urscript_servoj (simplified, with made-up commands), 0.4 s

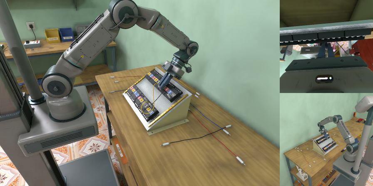R joints 13 42 7 82 -9 94 -4, 514 -85 153, -60 -1 -80, 2 -100 0, 8. Torso joints 484. Base. Camera 124 -675 564, 35 76 -55, 91 -41 1
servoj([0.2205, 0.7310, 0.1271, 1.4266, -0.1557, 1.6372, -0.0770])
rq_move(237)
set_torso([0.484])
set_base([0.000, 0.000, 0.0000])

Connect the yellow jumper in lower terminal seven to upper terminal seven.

servoj([0.2218, 0.7258, 0.1277, 1.4299, -0.1547, 1.6344, -0.0779])
rq_move(203)
set_base([0.000, 0.000, 0.0001])
